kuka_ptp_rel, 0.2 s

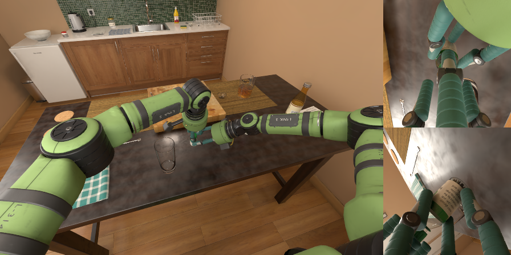R joints 88 59 -117 96 -31 20 -4, 549 -167 106, 40 71 -58, 2 -64 -77, 36. L joints 88 -13 -90 57 -105 80 -167, 540 -150 157, 26 -7 -96, -82 -54 -19, 39. Torso joints 834. Camera 129 -23 607, 69 -20 -69, -27 -96 0

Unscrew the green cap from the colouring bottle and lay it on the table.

R: GRIP(31.4)
L: PTP_REL {A1 -0.33, A2 -0.01, A3 -0.08, A4 -0.35, A5 0.09, A6 -0.42, A7 -1.00}
